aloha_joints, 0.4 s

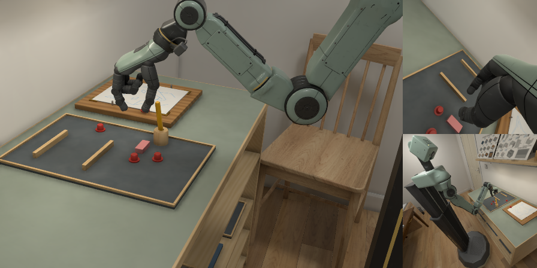R joints -52 19 112 -1 -94 0, 424 461 151, 1 0 -100, 63 78 0, 18, tips 19 31 148, 20 82 150, 8 53 89, -13 49 79. Torso joints 625. Camera -499 964 616, 70 -54 -46, -59 -81 6
[-0.899, 0.331, 1.949, -0.009, -1.632, 0.000, 0.15, 0.019, 0.031, 0.148, 0.020, 0.082, 0.150, 0.008, 0.053, 0.089, -0.013, 0.049, 0.079, 0.625]

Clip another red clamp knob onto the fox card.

[-0.920, 0.250, 1.838, 0.025, -1.444, -0.035, 0.15, 0.019, 0.031, 0.148, 0.020, 0.082, 0.150, 0.008, 0.053, 0.089, -0.014, 0.049, 0.079, 0.625]
